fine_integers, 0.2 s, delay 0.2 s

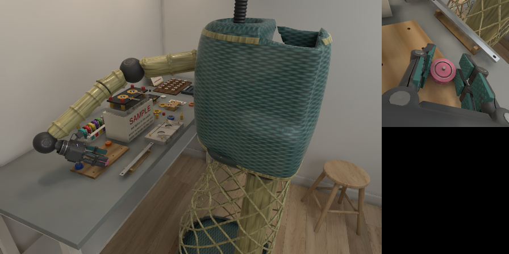R 538 272 895, -59 -61 -53, -71 70 -1, 44. Base. Camera -202 945 1575, 36 -79 -49, -91 -42 2
53751,27157,89520,8347,-19980,4719,4416,0,0,0

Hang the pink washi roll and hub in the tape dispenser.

54075,26926,92225,8633,-20189,4738,3138,0,0,0
